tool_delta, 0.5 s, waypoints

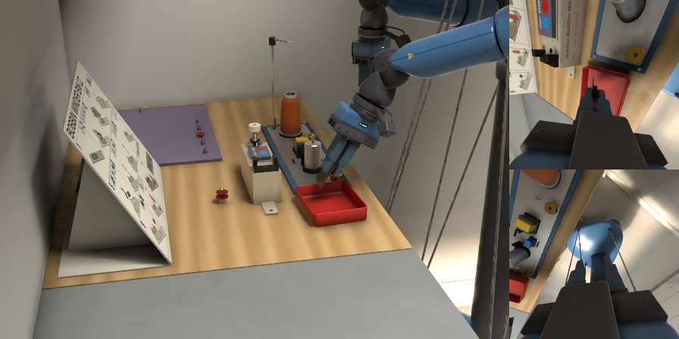R 257 527 1617, 0 100 0, 60 0 80, 36. L 137 580 1304, -50 86 -8, 85 50 14, 12. Base. Camera 1480, -1 41 91, 100 3 0

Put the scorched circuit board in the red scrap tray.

R500499500 L499504502499498497497 B500500500
